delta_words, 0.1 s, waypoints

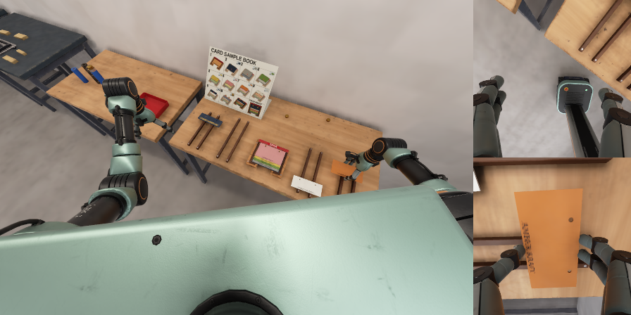R 552 733 287, 1 100 1, 40 -1 92, 73, tips 0 -46 146, 12 44 147, -12 44 147. L -365 588 411, 0 100 0, 99 0 12, 126, tips 0 75 145, 12 -74 147, -12 -74 147. Base. Camera 1660, 0 90 44, 100 0 0

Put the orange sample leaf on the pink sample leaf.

R left 29 down 3 away 6 tipaway 0 close 15t500505500i500497500m500496500 L left 1 down 1 away 1 tipaway 0 B500501500
